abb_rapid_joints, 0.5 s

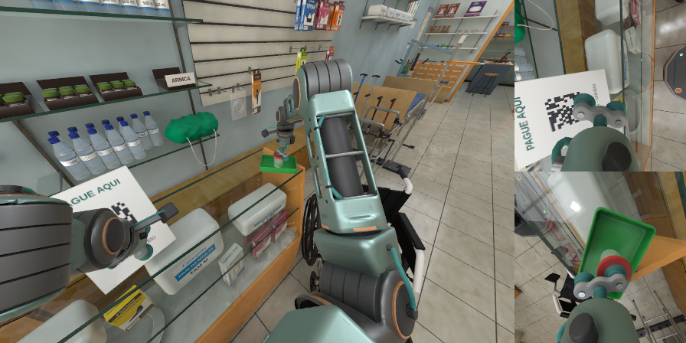R joints 141 23 -36 79 -14 -56 78, 517 -596 1071, 1 0 -100, 96 -29 1, 0. L joints 137 11 83 124 68 -7 95, 429 -17 1151, 50 -19 -84, -78 32 -54, 40. Torso joints 684. Camera 112 -59 1498, 57 -54 -61, -69 -73 0
T_ROB_R: MoveAbsJ [140.6,22.6,-35.9,79.1,-14.2,-55.7,77.8], vmax, fine, tool0;
T_ROB_R: g_MoveTo 0.0;
T_ROB_L: MoveAbsJ [137.1,11.0,83.0,123.7,67.6,-6.6,95.5], vmax, fine, tool0;
T_ROB_L: g_MoveTo 40.0;
Set_torso [684.2];

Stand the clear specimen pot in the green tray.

T_ROB_R: MoveAbsJ [140.0,22.9,-35.6,78.0,-14.1,-57.6,78.0], vmax, fine, tool0;
T_ROB_R: g_MoveTo 40.0;
